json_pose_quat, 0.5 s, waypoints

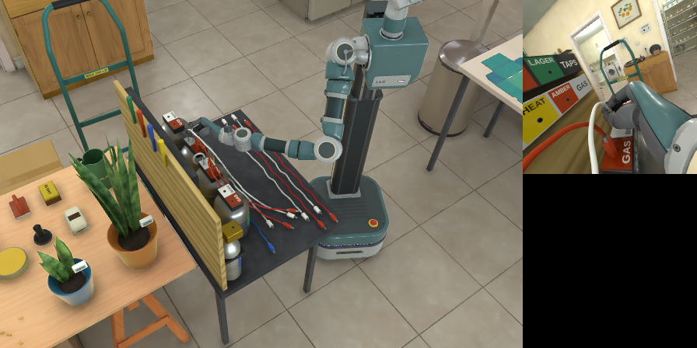R 133 -741 940, 17 -93 -32, -90 -28 33, 0, tips 16 45 124, 24 51 125, 6 51 124, -10 41 58, -22 41 52. Base. Camera 1500 -564 2334, -64 5 -77, 7 100 1
{"arm": {"position": [0.133, -0.741, 0.940], "rotation": [0.448, 0.705, -0.401, 0.376], "gripper": 0.000, "thumb": [0.016, 0.045, 0.124], "index": [0.024, 0.051, 0.125], "middle": [0.006, 0.051, 0.124], "ring": [-0.010, 0.041, 0.058], "little": [-0.022, 0.041, 0.052]}, "base": [0.000, 0.000, 0.000]}

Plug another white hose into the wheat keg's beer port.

{"arm": {"position": [0.133, -0.739, 0.941], "rotation": [0.446, 0.706, -0.403, 0.374], "gripper": 0.038, "thumb": [0.015, 0.020, 0.124], "index": [0.023, 0.072, 0.126], "middle": [0.006, 0.072, 0.125], "ring": [-0.010, 0.040, 0.065], "little": [-0.021, 0.039, 0.060]}}
